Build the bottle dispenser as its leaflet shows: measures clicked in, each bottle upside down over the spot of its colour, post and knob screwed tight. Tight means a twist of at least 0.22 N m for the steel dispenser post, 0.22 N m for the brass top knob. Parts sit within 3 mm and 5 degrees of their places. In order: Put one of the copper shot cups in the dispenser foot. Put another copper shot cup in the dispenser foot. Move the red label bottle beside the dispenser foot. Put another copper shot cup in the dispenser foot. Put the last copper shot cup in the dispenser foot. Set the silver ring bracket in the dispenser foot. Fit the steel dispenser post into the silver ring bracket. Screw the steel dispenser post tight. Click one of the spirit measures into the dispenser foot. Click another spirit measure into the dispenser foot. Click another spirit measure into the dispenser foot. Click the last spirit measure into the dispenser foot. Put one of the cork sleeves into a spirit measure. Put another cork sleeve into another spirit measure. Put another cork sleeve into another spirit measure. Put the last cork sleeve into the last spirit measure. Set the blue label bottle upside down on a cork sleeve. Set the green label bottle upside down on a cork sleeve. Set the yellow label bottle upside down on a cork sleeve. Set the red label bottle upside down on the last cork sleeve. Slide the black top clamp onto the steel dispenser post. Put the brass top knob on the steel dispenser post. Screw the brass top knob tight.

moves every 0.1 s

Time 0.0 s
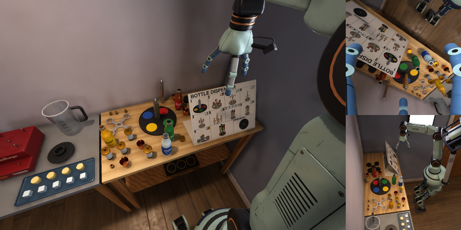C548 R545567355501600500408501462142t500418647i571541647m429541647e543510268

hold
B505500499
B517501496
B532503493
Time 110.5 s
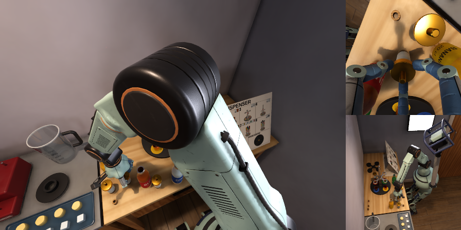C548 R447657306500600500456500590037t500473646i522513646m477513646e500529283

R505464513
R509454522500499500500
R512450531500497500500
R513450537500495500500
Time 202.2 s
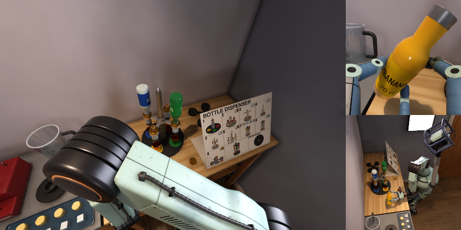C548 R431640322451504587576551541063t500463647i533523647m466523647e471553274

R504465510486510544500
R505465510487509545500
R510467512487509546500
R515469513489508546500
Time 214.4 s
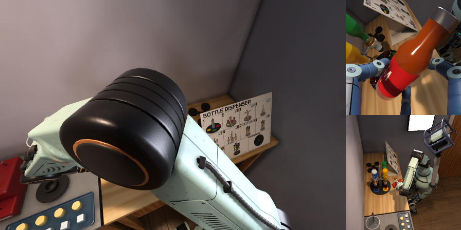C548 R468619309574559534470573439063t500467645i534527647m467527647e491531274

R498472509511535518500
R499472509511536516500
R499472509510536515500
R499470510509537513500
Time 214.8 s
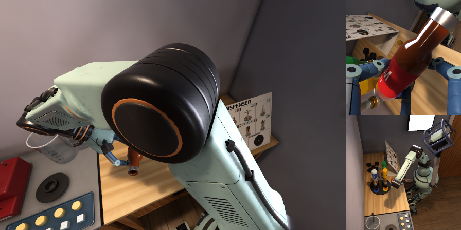C548 R467607312567574506428566479063t500467645i534527647m467527647e499527279

R500470510508538512500
R500471511507539510500
R501470512506539509500
R501471514505539507500
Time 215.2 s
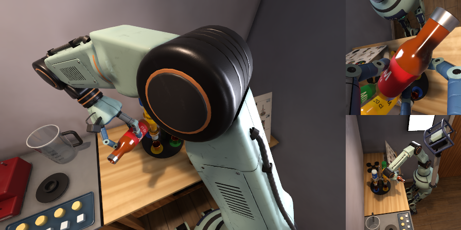C548 R466595316549585480421553532063t500467645i534527647m467527647e508524283

R502470515504540506500
R502471516502540505500
R503471517500540504500
R504472519499540503500
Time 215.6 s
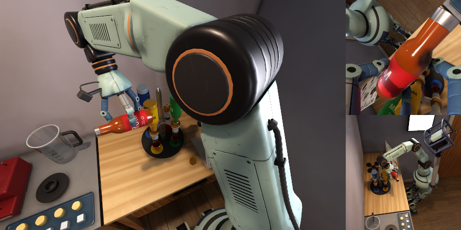C548 R467582322523589460451546574063t500467645i534527647m467527647e515522287

R504473522497541503500
R506476524495540502500
R507478526493540501500
R508481528491540500500
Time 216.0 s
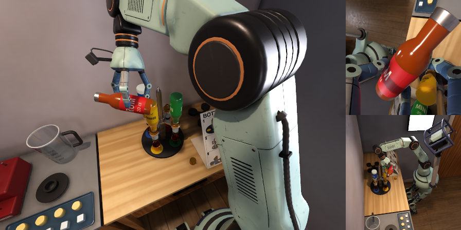C548 R468572332492586450500550586063t500467645i534527647m467527647e522522292

R509485531488540499500
R509490532485538498500
R510494534483538498500
R511497533481536498500
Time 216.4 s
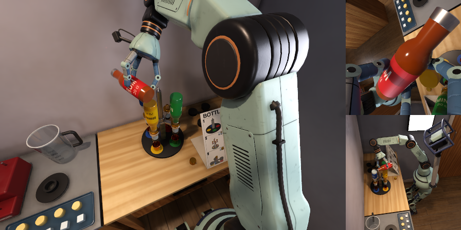C548 R471566346463575446546566559063t500467645i534527647m467527647e527525299

R512500533478535498500
R512502533476533499500
R512503533474532499500
R513504532471530499500
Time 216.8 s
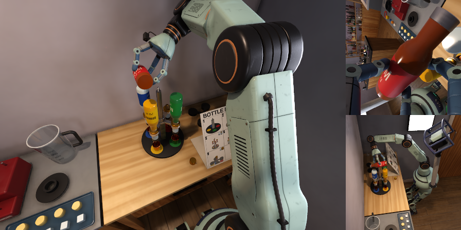C548 R475567360436557448565576504063t500467645i534527647m467527647e533529308

R513506531469528500500
R514508530468526501500
R515509529467524501500
R516512527465521502500
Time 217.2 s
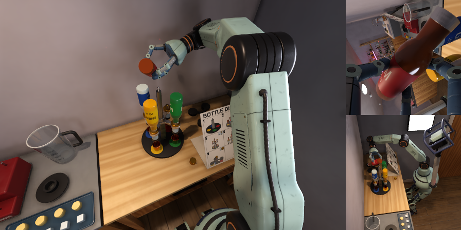C548 R481569374416533456554563445063t500467645i534527647m467527647e539535316

R518517526463519503500
R519525523462516504500
R518533519461514504500
R515545515462511504500
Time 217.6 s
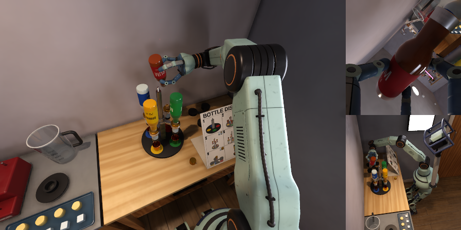C548 R488579384405505468533521408063t500467645i534527647m467526647e545544324

R511553510465509504500
R506547506475505503500
R502533502487502501500
R501517500495500500500
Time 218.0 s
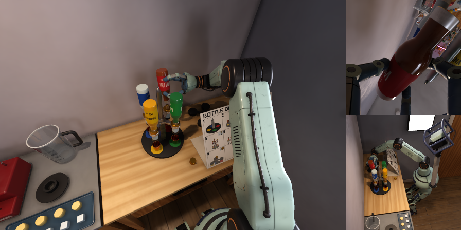C548 R492598388403490477524486404063t500467645i534527647m467526647e547554331

R500505499499500500500
hold
hold
hold
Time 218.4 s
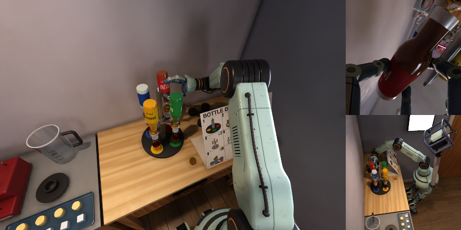C548 R492599388403490477524485404063t500467645i534527647m467526647e547555332

R501504500
R501509501
R501508501
R500504500
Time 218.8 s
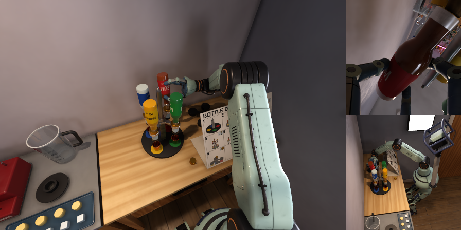C548 R492602388403490477524485404063t500467645i534527647m467526647e547557333

R501502498
R501501497
R502500497
R502500498
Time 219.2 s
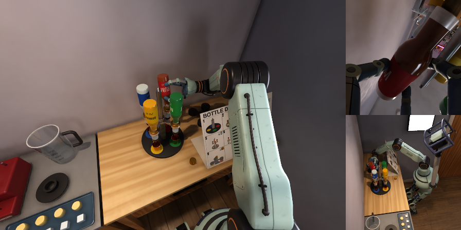C548 R492603387403490477524485404063t500467645i534527647m467526647e548556333

R502500498
hold
R501500498501500501500
R501501498503500502500
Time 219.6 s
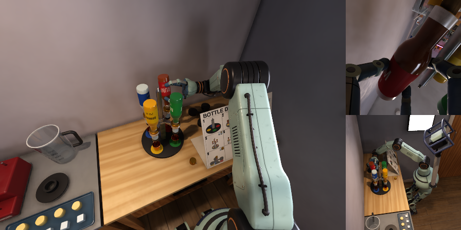C548 R493603386403489477524487404063t500467645i534526647m467526647e548556333

hold
hold
hold
hold
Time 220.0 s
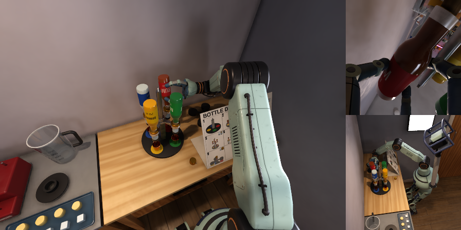C548 R493604386403489477524488404063t500467645i534526647m467526647e548557333

hold
R501499499
R502501497503500503500
R503503495506500505500
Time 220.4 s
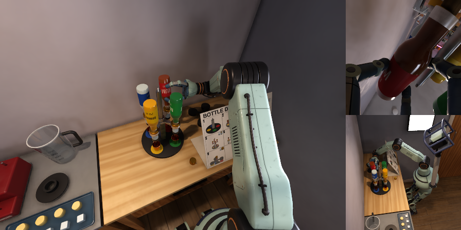C548 R493604385404487477525492403063t500467645i534526647m467526647e548557333

R504504495507500505500
R504504495507500505500
R502506496504500504500
R501508498
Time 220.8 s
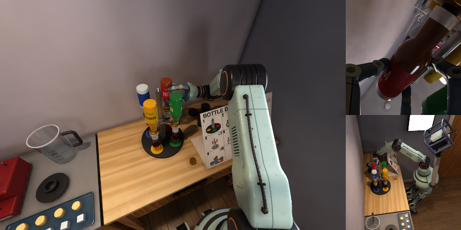C548 R495606384405483476525501403063t500467645i534526647m467526647e548559334

R500506500
hold
hold
R500500500t500507497i506504500m494503500
Rt500475501i510506500m490506500
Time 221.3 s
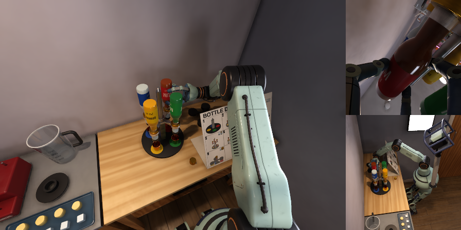C548 R495607384405483476525500403064t500467645i534527647m467527647e548560335

Ri514508499m486507499
Rt500475500i511505499m487505499
Rt500483499i502497500m497497500
Rt500491500i497493500m503493500
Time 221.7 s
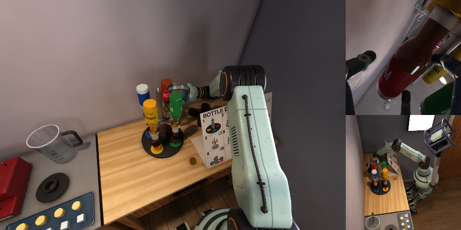C548 R495607384405483476525500403101t500439645i547533646m453533646e548560335

Rt500496501i495492500m505493500
Rm503495500
Rt500501501m503495500
Ri498497500m501498500
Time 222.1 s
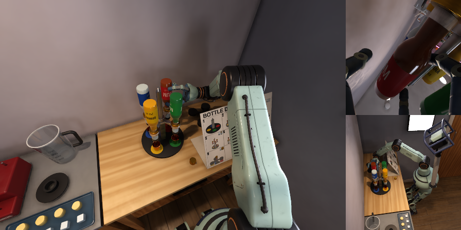C548 R495607384405483475525500403094t500435646i543526646m458525647e548560335

Ri498497500
Ri499498500
R500500500501500500500i499498501
hold
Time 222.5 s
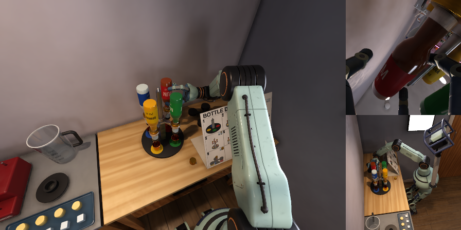C548 R495607384405483475525501403092t500435647i542524647m458524647e548560335

Ri500500501
R501499499t500511500i500500499m499500500
R504498496i500500499
R509495495t500510500
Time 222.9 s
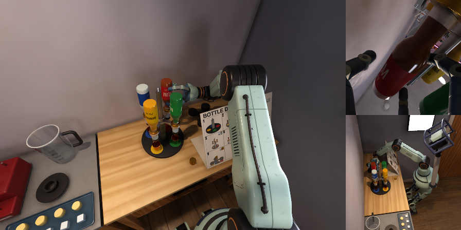C548 R495607383405483475525501403087t500443647i542524647m458524647e549559334

R514491500501502499500t500506500
R524486504505505497500t500505500
R539478505511508493500t500503500i497498500m504498500
R548478504518508487500i501500500m500501500
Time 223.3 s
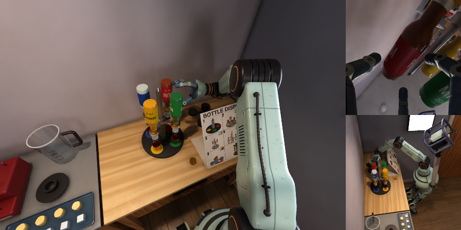C548 R506601384402490481518508402082t500450647i541524646m458524647e555552330

R547487503523505482500m499501500
R539500504525500479500i502501500
R533513508526495478500
R528523510526491477500
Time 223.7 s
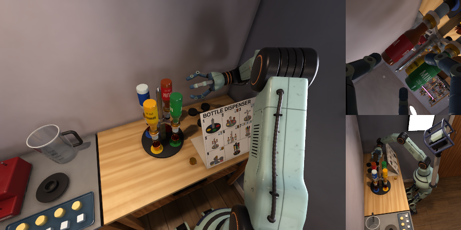C547 R524601386404525485523538410083t500450647i542524646m458525647e562544323

R523528512525488478500
R519530513524486478500
R516532514524484478500
R514532514523482478500
